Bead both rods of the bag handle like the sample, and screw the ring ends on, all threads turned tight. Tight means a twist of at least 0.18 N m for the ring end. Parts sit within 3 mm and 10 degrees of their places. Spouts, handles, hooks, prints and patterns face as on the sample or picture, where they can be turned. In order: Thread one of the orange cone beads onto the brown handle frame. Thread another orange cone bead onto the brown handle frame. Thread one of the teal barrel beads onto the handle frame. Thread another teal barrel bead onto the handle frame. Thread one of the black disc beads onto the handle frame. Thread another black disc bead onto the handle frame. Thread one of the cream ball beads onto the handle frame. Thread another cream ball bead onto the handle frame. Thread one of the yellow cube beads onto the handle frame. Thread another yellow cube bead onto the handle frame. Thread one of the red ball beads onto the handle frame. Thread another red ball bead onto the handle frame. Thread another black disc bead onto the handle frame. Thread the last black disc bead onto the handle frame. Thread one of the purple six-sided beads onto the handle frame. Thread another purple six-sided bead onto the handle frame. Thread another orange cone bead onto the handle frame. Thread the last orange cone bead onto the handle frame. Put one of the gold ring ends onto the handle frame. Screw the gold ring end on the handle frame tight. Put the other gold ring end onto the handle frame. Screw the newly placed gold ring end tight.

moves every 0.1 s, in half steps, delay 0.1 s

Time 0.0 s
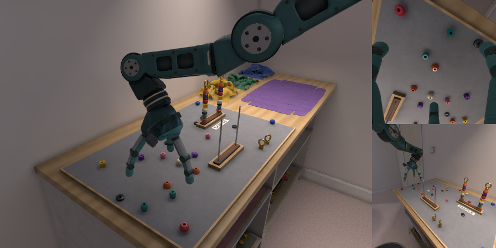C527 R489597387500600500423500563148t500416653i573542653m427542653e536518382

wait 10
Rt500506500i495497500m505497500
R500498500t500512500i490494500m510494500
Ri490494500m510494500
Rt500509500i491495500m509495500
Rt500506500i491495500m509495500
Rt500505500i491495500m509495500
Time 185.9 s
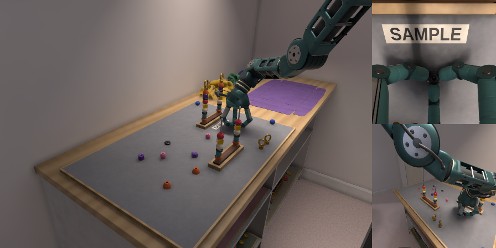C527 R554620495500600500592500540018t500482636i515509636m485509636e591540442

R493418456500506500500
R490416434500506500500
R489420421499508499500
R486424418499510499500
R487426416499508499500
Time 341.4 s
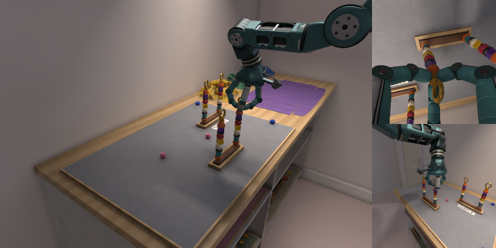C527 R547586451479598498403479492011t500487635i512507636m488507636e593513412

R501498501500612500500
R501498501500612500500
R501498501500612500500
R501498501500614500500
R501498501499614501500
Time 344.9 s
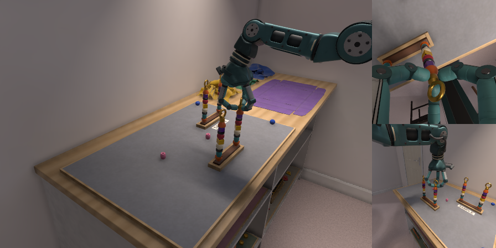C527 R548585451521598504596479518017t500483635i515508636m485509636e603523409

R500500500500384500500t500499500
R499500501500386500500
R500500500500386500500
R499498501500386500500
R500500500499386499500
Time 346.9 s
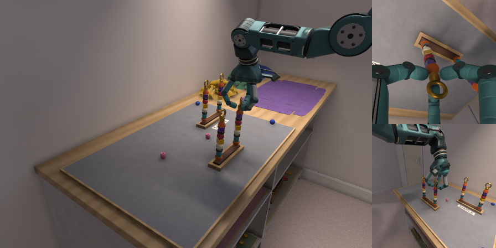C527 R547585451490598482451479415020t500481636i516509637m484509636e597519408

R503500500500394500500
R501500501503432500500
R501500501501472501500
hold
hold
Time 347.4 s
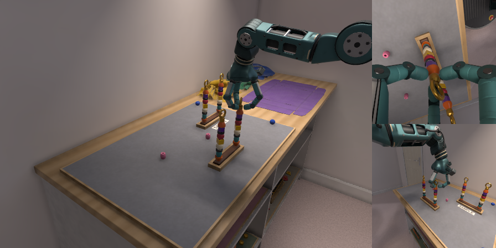C527 R547585451502598480509479403020t500481636i516509637m484509636e601523406

hold
hold
hold
R499502499
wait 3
Rt500505500i495497500m504498500
hold
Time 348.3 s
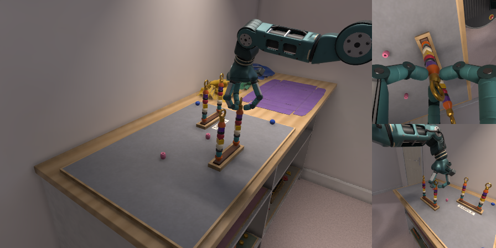C527 R547585451502598479509479403020t500481636i516509637m484509636e601523406

Rt500505500m504498500
Rt500499500i499499499m501500500
Rt500502498i496498496m504498497
Rt500504496i492495493m507496494
Rt500507496i490494493m509495493
Rt500506496
R501498499500524500500i492495494
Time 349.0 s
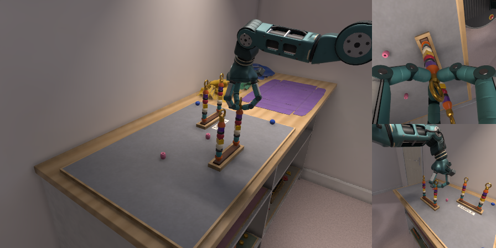C527 R547586451502598479509479403011t500486635i512507636m487507635e601523406

R501498499500568500500t500505497
R500498500500600500500
R499498501500612500500
R499498501500616500500
R500498500500616500500
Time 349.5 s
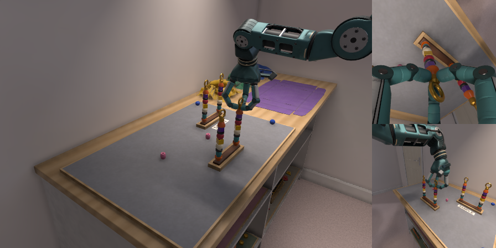C527 R547586450487598483443479420011t500487635i511507636m487507636e597519408

R501498501500614500500
R501498501500614500500
R500498503500614500500
R501498501500614500500
R501498501499614501500
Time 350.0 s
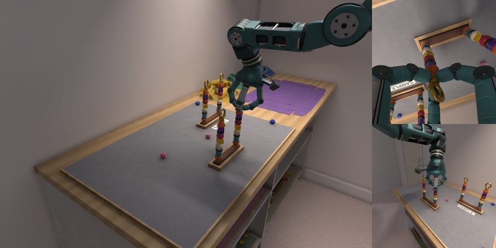C527 R547586451479598502402479507011t500487635i511507636m487507636e593512412

R501498501499616501500
R500498503499614501500
R500498503500614500500
R500498503501616501500
R501498501501616501500
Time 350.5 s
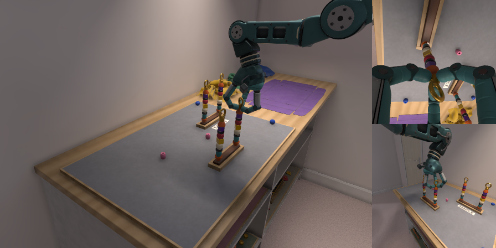C527 R547586451491598519455479587011t500487635i512507636m487507636e595512415

R501498501500616503500
R499498501500616503500
R501500501501614501500
R501500501501614501500
R501500501501614501500i492496495
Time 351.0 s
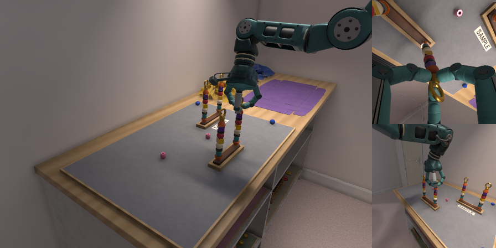C527 R548586451512598518551479583011t500487635i511507636m487507636e600519412

R500500500501616501500
R500498500500616500500
R500498500500614500500t500504498m509494493
R501500499501614501500
R501500499501614501500
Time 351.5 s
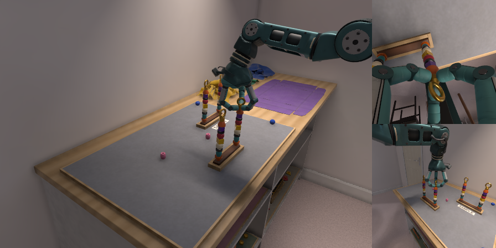C527 R548586451521598500598479499011t500487635i511507636m487507636e603524408

R501498499501590501500
R499498499500546500500
hold
R500498500
R500498500500500500500
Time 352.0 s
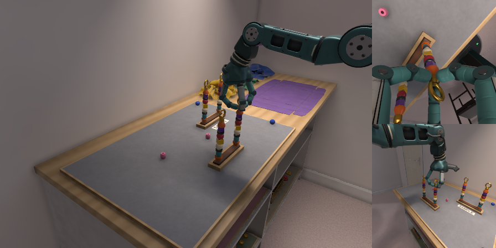C527 R548586451518598490585479451011t500487635i511506636m487507636e604525406

R500498500500498500500t500502499i496498498m505497497
R501498499500494500500t500501500i499500500m501500500
R501498499500472500500t500499500i501500500m499500500
R501500499499434499500t500498500i501501500m499501500
R500500500499404499500t500497499i502501499m498501499
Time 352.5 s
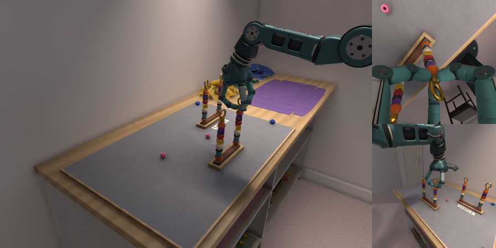C527 R548585451520598494593479471014t500485636i513507637m486508637e604525407

R500500500500390500500i502501499
R500500500500386500500
R500500500500384500500
R500500503499384501500
R501500501499384501500i501501500
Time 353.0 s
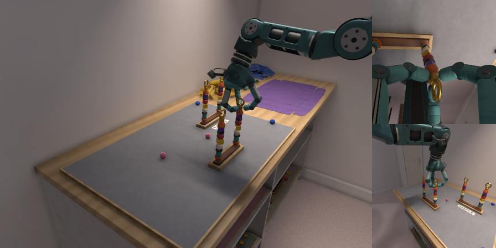C527 R548585451517598513580479556018t500483635i514508636m484509636e602522410

R499500501500386500500t500499501
R500500500500386500500
R500500500499384499500
R499500501500384500500
R497498500500386500500
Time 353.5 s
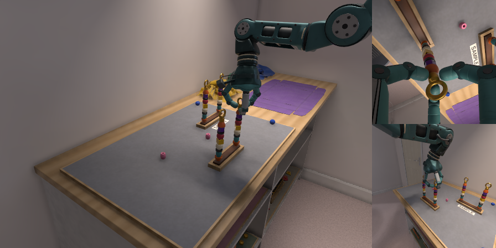C527 R547586452496598521483479596019t500482636i515509636m484509636e596513415

R499500499500386500500m500500501
R499498499500386500500
R500500497500384497500
R499500499501384499500
R499500499500384500500
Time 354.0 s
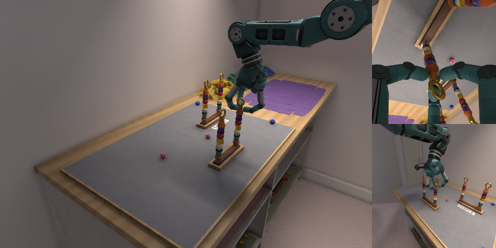C527 R547586451481598510413479544020t500482636i516509636m484509637e593511414

R500500500500384500500
R500500500501386499500
R500500500501386499500
R500500497500386500500
R500500497500384500500
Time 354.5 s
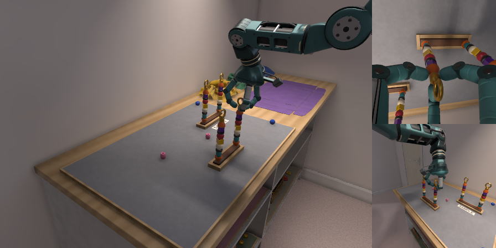C527 R547585451483598487423479440020t500482636i516509636m484509637e596517409

R501500499500384500500
R501500499501384499500
R500500500501386499500
R500500500500410500500
R501502501500454500500
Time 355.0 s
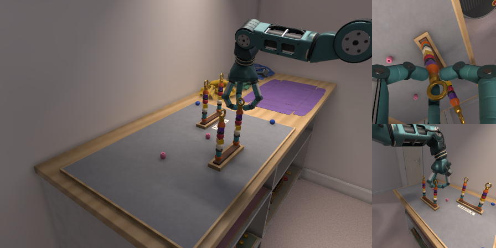C527 R547585450502598479507479402020t500482636i516509636m484509637e600523406

hold
hold
hold
Rt500504501i496498501m505497500
hold
Rt500504500i496498500
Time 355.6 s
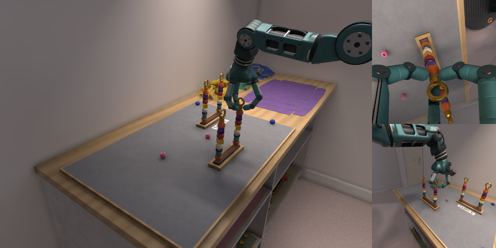C527 R547586451503598480512479403015t500485637i514508637m486508637e601523406

Rt500505500i500500499m500500499
Rt500503497i494497495m506496495
R500500500t500510492i485491488m516491487
Rt500515487i477487480m523487479
Rt500516487i477487479m524486477
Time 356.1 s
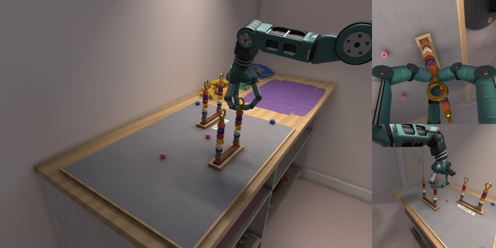C527 R547586451503598480512479403011t500487635i512507636m488507636e601523406

R501498499500524500500t500515489
R501498499500568500500t500514490
R501498499500602500500
R500498500500614500500
R499498501500616500500
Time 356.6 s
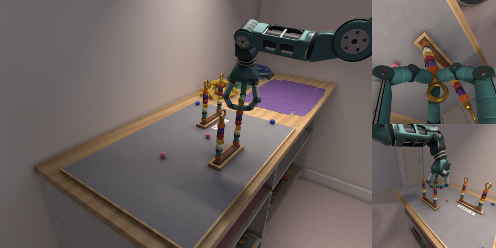C527 R547586450490598482454479414009t500489633i511507636m488507636e598521407

R499498501500616500500
R500498500500616500500
R500498500500616500500
R499498501499616501500
R499498501499614501500
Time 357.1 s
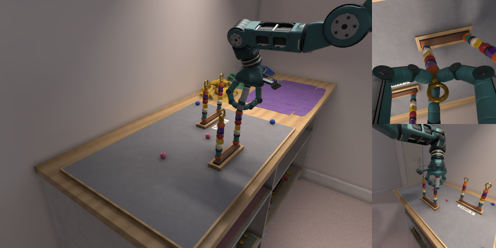C527 R547586451480598497403480485009t500489634i511507636m488507636e594515410

R501498501500614500500t500513492m524487477
R501498501500616500500i477488478
R501498501501618501500
R500498503501616501500
R500498503501616501500
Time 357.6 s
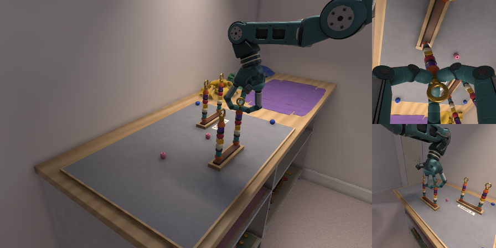C527 R547586451489598518445479581009t500489634i511507636m488507636e594511414

R501498504500616503500i477488478
R501500504500618503500i477488478
R501498504501616501500i477488477m524487476
R500498503501616501500i477488477m524487476
R498500504504618502500i477488477m524487476
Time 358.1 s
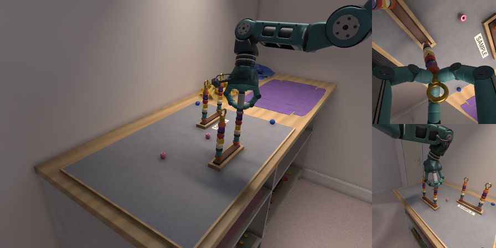C527 R548586451508598519531480593009t500489634i511507636m488507636e598515414

R501500504504618502500t500512492i477489477m524487476
R501500501501616501500i477489477m524487476
R501500501501616501500t500512493i477489477m524487476
R501498501503616500500i476489477m525487476
R501500501501616499500i476488477m523488477
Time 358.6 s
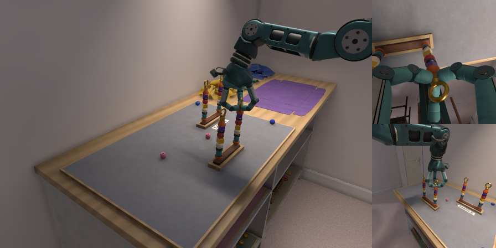C527 R548586451521598504596479520009t500489634i512507636m489506636e602522410

R501498501500616500500i476488477m523488476
R500498500501592501500i476489477m524487476
R499498499501548501500t500510494i476488477m525487476
Ri475488476m525487476
Ri475489476m525487475
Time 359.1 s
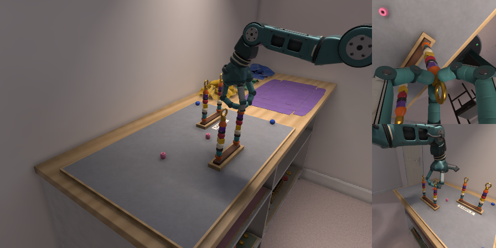C527 R548586451518598490585480452008t500491634i513507636m487507636e604525406

Ri475489476m525488475
Ri475489476m525488475
Rt500508494i475489476m525488475
R501498499i475489476m525488475
Rt500508495i475489476m526488475
R501498499i475489476m526488475
Ri474489476m526488475
Ri474489475m526488475
Rt500506496i480491482m521491482
Rt500502499i492497495m508496495
Rt500499500i499500500m501500500
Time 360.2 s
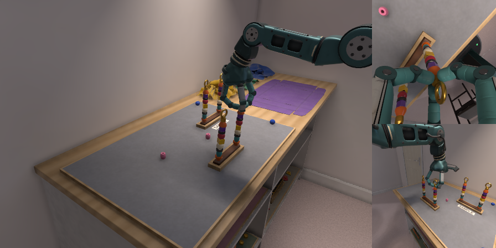C527 R548586451518598490585480452009t500491634i513507636m487508637e604525406

Rt500498500i501500500m499500500
Ri501501500m500500499
Rt500498500i502501500m500500499
Rt500496500i503502500m498501499
Rt500496500m498501499
Rm498501499
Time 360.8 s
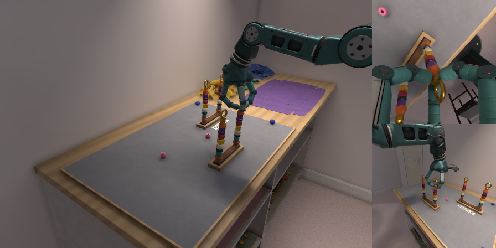C527 R548586451518598490585480452018t500486634i516509637m484509637e604525406

Rt500499500i500500499m500500499
R500500500500494500500
R500500500500458500500
R501498499501416499500
R500498500500394500500
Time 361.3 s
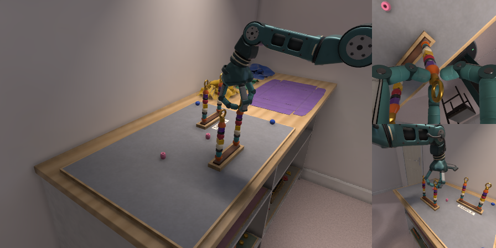C527 R548586451520598496595479478019t500485634i517510636m483510636e604525407

R500500500500398500500m500500501
R499500501500434500500
R500500500500474500500t500499500
hold
hold
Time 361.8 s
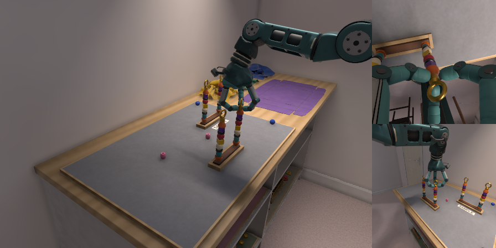C527 R548585451520598506594479526019t500485634i517510636m483510637e603523409

hold
hold
hold
R500502503
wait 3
Rt500498502i496498500m505497499
hold
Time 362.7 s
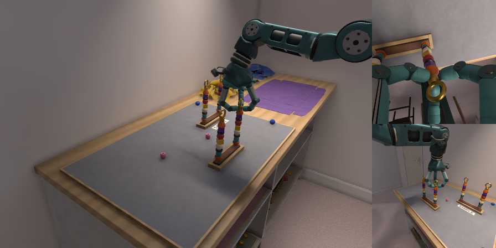C527 R548586451520598506595479525019t500484634i516510636m483510637e603523409

hold
Ri496498501m505497500
Ri496498500m499500500
Ri499500500m501500500
Rt500507496i491495493m509495493
Rt500513491i485491486m517490485
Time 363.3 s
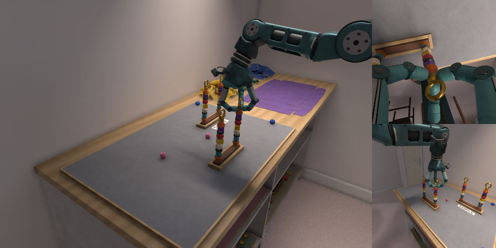C527 R548586451520598506595479525013t500482636i512507637m488507637e603523409

R500500500500522500500t500511493i486492488m515491488
R500498500500564500500t500512492i485491486m516491486
R501498499500598500500i485491487m515491487
R500500500500608500500t500513492i483490485m517490485
R500500500500586500500t500514491i481489482m520489481
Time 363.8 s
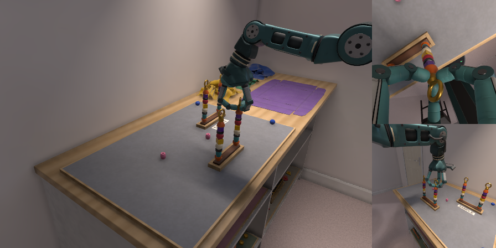C527 R548586451520598493593479469009t500485634i510506635m490506636e604525407

R500500500500544500500t500512494i484491485m518490484
Rt500514492i482490482m519489481
Rt500515491i480488480m521488479
R503500500501502499500
Rm521488478
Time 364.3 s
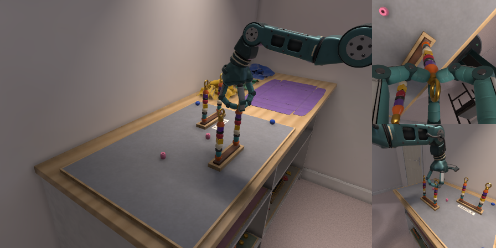C527 R548586451518598490585480452009t500485634i510506635m490506636e604525406

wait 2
Rt500508496i488493491m512493490
Rt500500501i499500500m501500500
Rt500499500i501500500m499500500
Rt500499500i501501500m499501500
Rt500498499i501501499m499501499
R499500501t500497499i502501499m498501499
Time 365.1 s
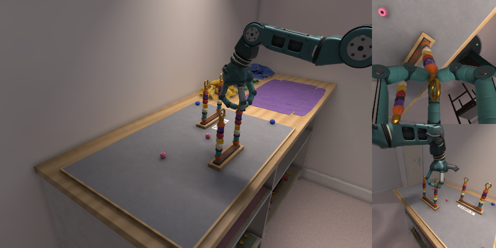C527 R548586451518598491585480451013t500483634i512507636m488507637e604525406

Rt500490501i510506500m490506500
Rt500485504i513507501m485509500
Rt500490503m488507500
Rt500497501m494503500
R500490500
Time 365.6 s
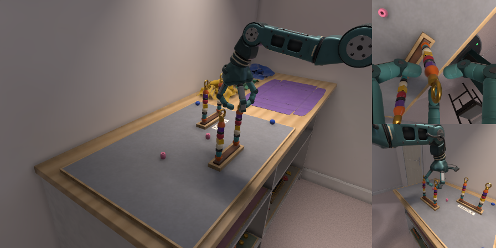C527 R548586451518598490585480451042t500469637i524514636m475515636e604525406

R500476500
R500452500500498500500
R501426499500492500500
R509412492499484499500
R527416479499478499500
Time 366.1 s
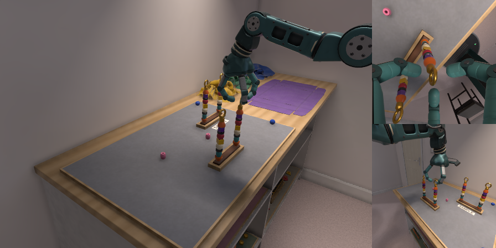C527 R548574451518598491587480454042t500470636i525515636m474515636e603525407

R543428464499474499500
R558440451499472499500
R564450449499474499500
R561462451499476499500
R545480463499482499500
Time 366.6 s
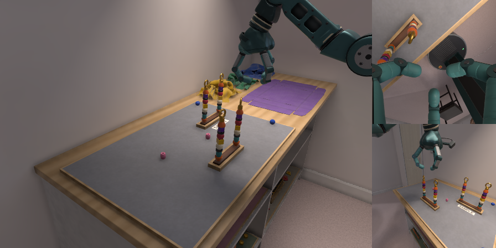C527 R559558442520598495594480473042t500470636i525515636m474515636e609530403

R524504479499488499500
R509514492499492499500
hold
hold
hold
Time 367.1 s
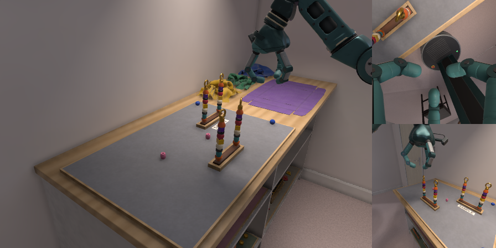C527 R565557437520598497596480483042t500470636i525515636m474515636e613533400

hold
hold
hold
hold
hold
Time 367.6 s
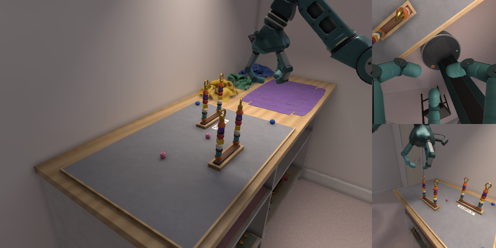C527 R565557437520598497596479483042t500470636i525515636m474515636e613533400

hold
hold
hold
hold
hold
